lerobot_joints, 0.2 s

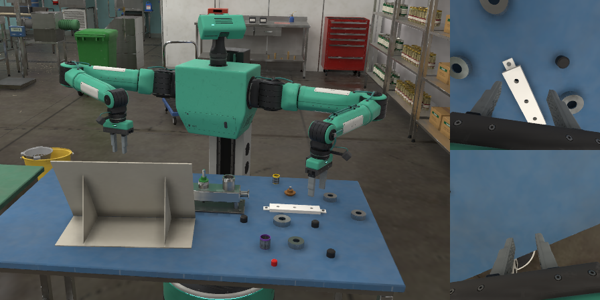R joints 105 65 -105 132 -86 84 -113, 422 -271 971, 0 1 -100, 0 -100 -1, 33. L joints 97 93 -100 117 88 -87 97, 418 518 939, 0 -1 -100, 96 -28 0, 72. Torso joints 610. Base. Camera 1953 748 1634, -88 -33 -34, -36 93 2
{"right_j1.pos": 105.0, "right_j2.pos": 64.6, "right_j3.pos": -105.2, "right_j4.pos": 132.2, "right_j5.pos": -86.4, "right_j6.pos": 84.1, "right_j7.pos": -113.5, "right_grip.pos": 30, "left_j1.pos": 96.7, "left_j2.pos": 93.0, "left_j3.pos": -100.0, "left_j4.pos": 117.0, "left_j5.pos": 88.3, "left_j6.pos": -86.9, "left_j7.pos": 97.5, "left_grip.pos": 65, "t1.pos": 610.4, "forward.pos": 0.0, "left.pos": 0.0, "turn_left.pos": 0.0}

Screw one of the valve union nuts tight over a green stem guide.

{"right_j1.pos": 105.0, "right_j2.pos": 64.6, "right_j3.pos": -105.2, "right_j4.pos": 132.2, "right_j5.pos": -86.4, "right_j6.pos": 84.1, "right_j7.pos": -113.5, "right_grip.pos": 30, "left_j1.pos": 94.7, "left_j2.pos": 96.8, "left_j3.pos": -99.7, "left_j4.pos": 112.2, "left_j5.pos": 87.8, "left_j6.pos": -85.2, "left_j7.pos": 93.0, "left_grip.pos": 65, "t1.pos": 610.4, "forward.pos": 0.0, "left.pos": 0.0, "turn_left.pos": 0.0}
